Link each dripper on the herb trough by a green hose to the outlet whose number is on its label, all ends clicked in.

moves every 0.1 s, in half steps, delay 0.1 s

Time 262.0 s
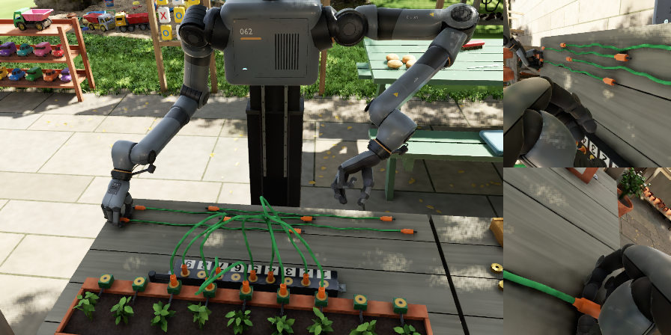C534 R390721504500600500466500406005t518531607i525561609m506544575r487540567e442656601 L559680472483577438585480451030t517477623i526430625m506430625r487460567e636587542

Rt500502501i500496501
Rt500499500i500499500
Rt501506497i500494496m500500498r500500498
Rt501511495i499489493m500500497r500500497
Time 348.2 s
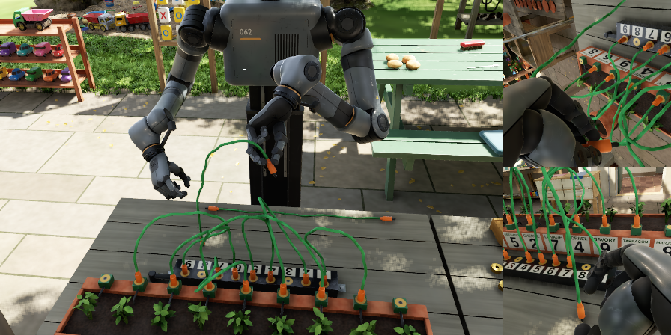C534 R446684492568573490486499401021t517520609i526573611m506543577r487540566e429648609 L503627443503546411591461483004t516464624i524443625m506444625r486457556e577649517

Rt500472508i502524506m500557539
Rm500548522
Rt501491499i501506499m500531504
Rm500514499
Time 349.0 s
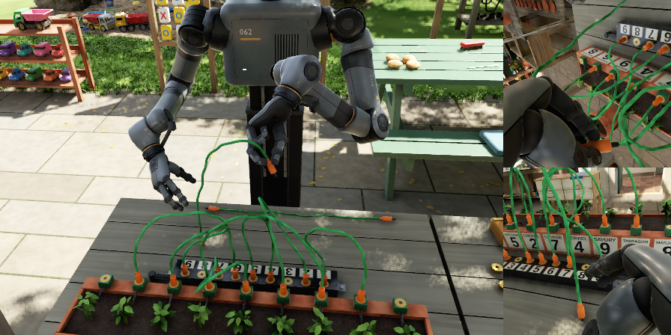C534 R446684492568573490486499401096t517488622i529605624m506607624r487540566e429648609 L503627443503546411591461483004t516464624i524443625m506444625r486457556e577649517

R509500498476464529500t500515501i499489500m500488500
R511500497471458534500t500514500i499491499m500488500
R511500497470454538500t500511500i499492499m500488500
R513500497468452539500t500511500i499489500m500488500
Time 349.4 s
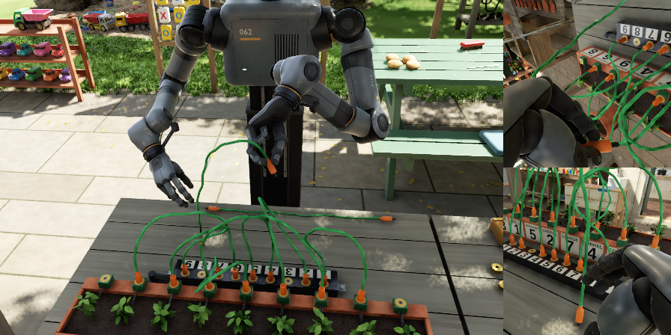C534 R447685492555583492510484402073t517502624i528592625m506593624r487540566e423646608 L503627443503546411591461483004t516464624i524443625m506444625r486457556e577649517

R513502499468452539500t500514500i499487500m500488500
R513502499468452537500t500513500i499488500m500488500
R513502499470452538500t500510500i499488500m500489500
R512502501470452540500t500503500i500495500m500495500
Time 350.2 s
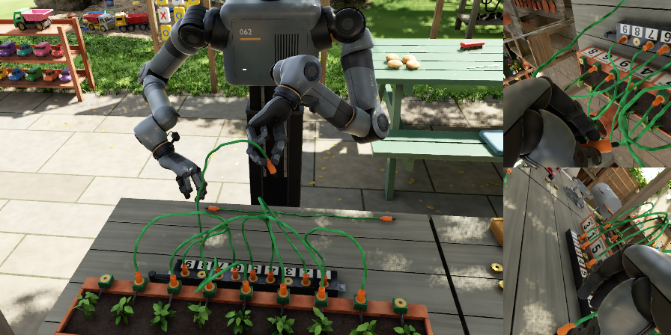C534 R451687491512595472582474449033t517521624i526571625m506571625r487540566e408639601 L503627443503546411591461483004t516464624i524443625m506444625r486457556e577649517

R510504502468452539500t500505499i500498500m500497499
R510504502470454540500t501511497i500494499m500494498r500500498
R510506500470456538500t500500501i500501500m500501500r500500501
R511506497473458535500t499497501i500502500r500500501
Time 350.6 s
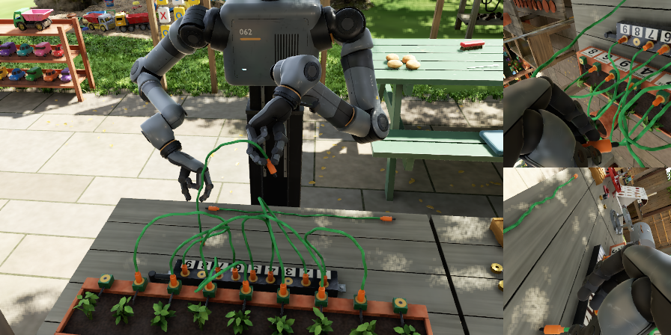C534 R452687491499588452599493486024t517527623i525568624m506567624r487540566e402634598 L503627443503546411591461483004t516464624i524443625m506444625r486457556e577649517

R515504491476464529500
R518502486483474520500
R522502479491484512500t500499500
R523502475497494505500e511526472
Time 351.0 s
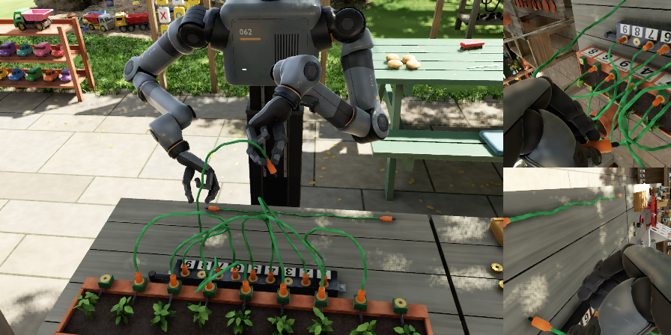C534 R455688488496577436598514511029t517524624i526570624m506570624r487540567e399633594 L503627443503546411591461483004t516464624i524443625m506444625r486457556e577649517

R522500477
R516500483
R511498490
hold
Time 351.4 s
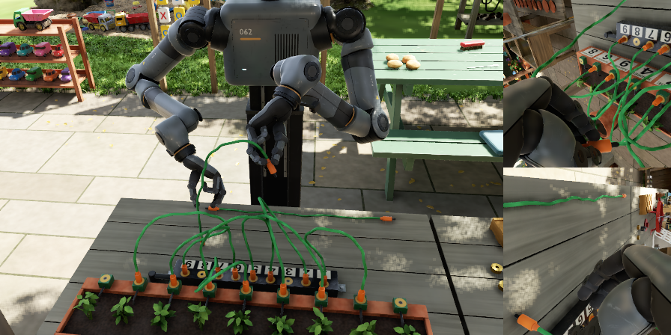C534 R460688484496576435598517514030t517524624i526570624m506570624r487540567e401637588 L503627443503546411591461483004t516464624i524443625m506444625r486457556e577649517

hold
R500500500
hold
R497508495503500497500
R488532489508502492500
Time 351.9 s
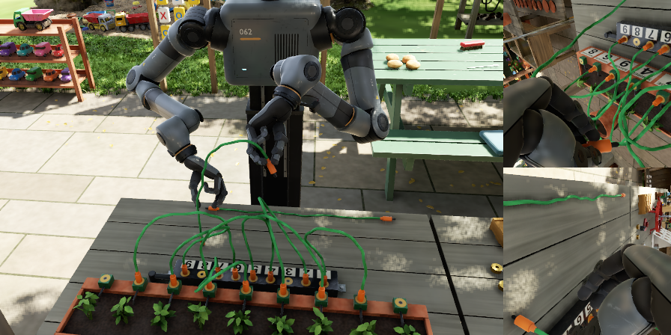C534 R460688483496576435598517514030t517524624i526570624m506570624r487540567e401638588 L503627443503546411591461483004t516464624i524443625m506444625r486457556e577649517

R480552481512504486500
R479562476514504485500
R480562474514504485500e509516465
R486554474511504488500
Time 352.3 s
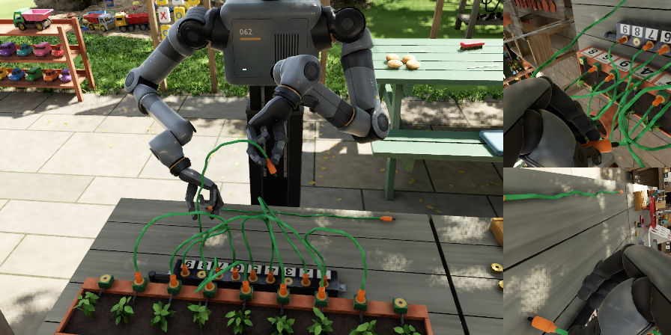C534 R457698480501581441599508513030t517524624i526570624m506570624r487540567e401639583 L503627443503546411591461483004t516464624i524443625m506444625r486457556e577649517

R493542478508502492500
R498526485
R500514492
hold
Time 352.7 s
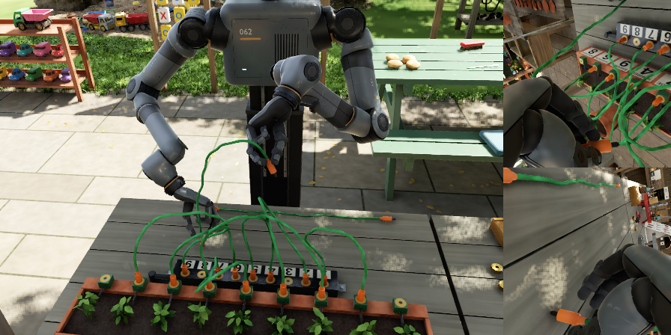C534 R455707475506584446599500511030t517524624i526570624m506570624r487540567e403642577 L503627443503546411591461483004t516464624i524443625m506444625r486457556e577649517

hold
R500498500
hold
R499502498
R500510492498500500500
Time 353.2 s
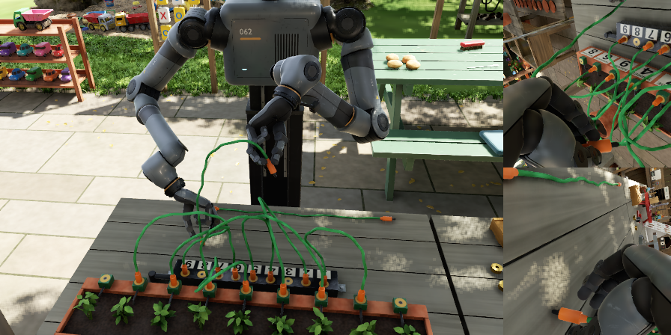C534 R455708475505584446599501511030t517524624i526570624m506570624r487540567e404642576 L503627443503546411591461483004t516464624i524443625m506444625r486457556e577649517

R500514490t500505500i500497500m500496500
R500512490
R501506494t500505500i500497500m500495500
Rt500504500i500496500m500496500
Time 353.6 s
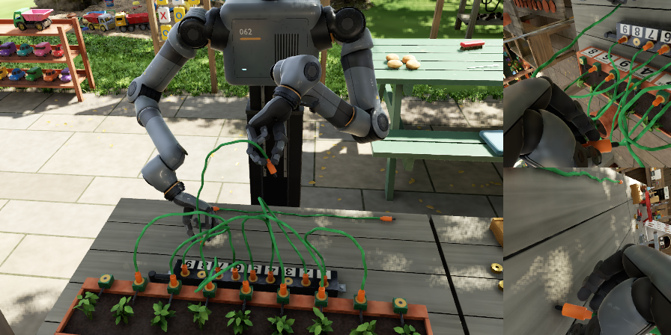C534 R455710473506584445599501511024t517527624i525568624m506567624r487540567e404643575 L503627443503546411591461483004t516464624i524443625m506444625r486457556e577649517

Rt500504500m500496500
Rt500504500i500496500m500495500
Rt500504500i500496500m500495500
Rt500504500i500496500m500495500
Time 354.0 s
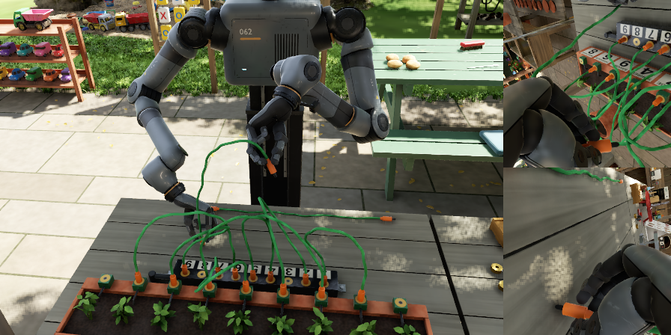C534 R455711473506584445599501511015t517532624i525564624m506562624r487540567e405644574 L503627443503546411591461483004t516464624i524443625m506444625r486457556e577649517

Rt500504500i500496500m500495500
Rt500501500i500501500m500495500
Rt500499500m500495500
Rt501509497i500496499m500497498r500500499
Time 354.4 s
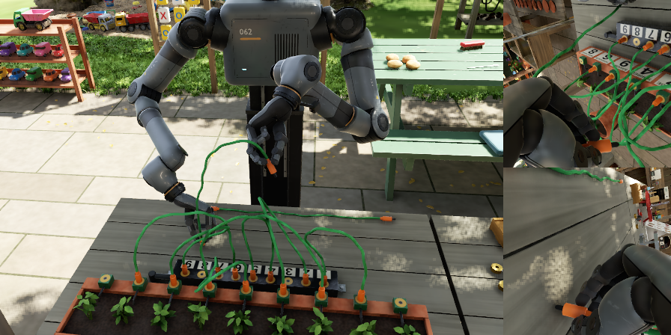C534 R455711473506584445599501511008t517534624i525561625m506557625r487540567e405643574 L503627443503546411591461483004t516464624i524443625m506444625r486457556e577649517

Rt502519494i499491498m500495497r500500497
Rt501515495i499493498
Rt502514495i499493498m500494497r500500497
Rt502517494i499491497m500492496r500500497
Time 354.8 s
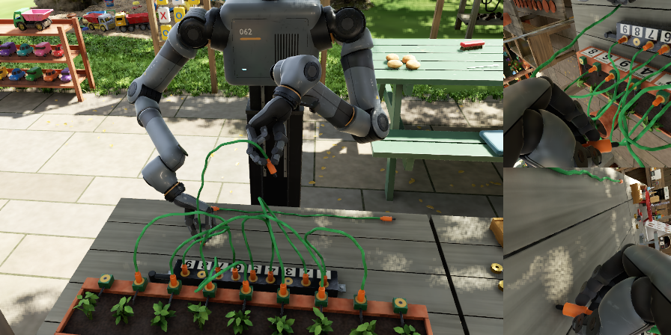C534 R455711473506584446599501511005t516536623i525560625m506556625r487540565e405643574 L503627443503546411591461483004t516464624i524443625m506444625r486457556e577649517

R500498500498500500500t502518494r500500497 L507502498501500502500
R502478499496502499500t502519493r500500497 L535522484504498507500
R509458498494504499500t503519493i499490497m500491496r500500497 L568542467508496510500
R529450491492504498500 L591554457509496513500
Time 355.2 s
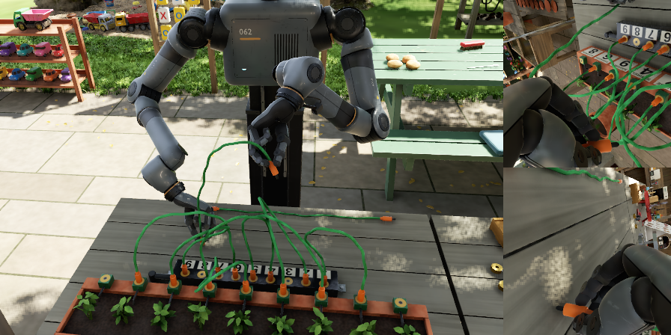C534 R455709473506583444599500511005t516537623i525560624m506556624r487540561e404643575 L506629441502547412591463483004t516464624i524443625m506444625r486457556e579650519

R552454482493504496500t503520492r500501498 L602560453509496515500e545514552
R579466470493506496500t503521492i499489496m500490495r500501498 L603562451508494516500e538512548
R598476460492506498500 L601564451511494515500e534506537
R612482455492506498500t503523491i499488496m500489495r500501499 L601564451511494515500e531498526
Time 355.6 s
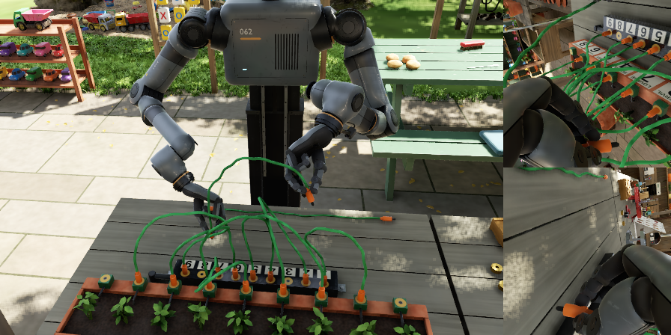C534 R466700469505580440600499507004t516537623i525560625m506556624r487541558e407646574 L526641432500553415595474484004t516464624i524443625m506444625r486457556e589653529

R618484455492504498500t504524490i499487495m500489494e583550457 L603564451511494515500e526496519
R620484455492504498500t504525489m500488494r500501499e589544456 L603562451511494515500e522492510
R618484457492506498500r500501499e589536456 L600562453511494515500e519490498
R608488455491506496500e585526455 L600562453509494515500e517488490
